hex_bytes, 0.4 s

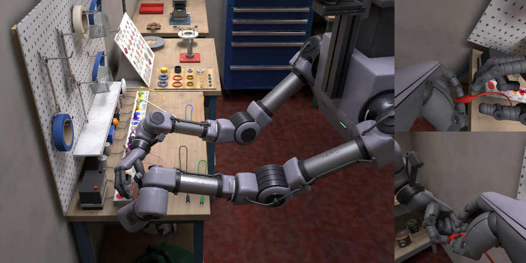R -187 844 916, 23 71 -67, -79 -27 -55, 23, tips 15 28 124, 22 66 125, 5 66 125, -11 40 66, -27 38 59. L -178 882 895, 14 56 81, 84 -51 21, 1, tips 15 -34 108, 22 -55 109, 5 -45 63, -12 -43 55, -28 -40 51. Base. Camera 1000, 0 56 83, 100 0 0

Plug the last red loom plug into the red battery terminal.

7FD7F38E5800800800D9D8018328008047C58018007BB7FF800800800800800800800800800800800800FFF800800800800800800800800800800800800800800800800800800
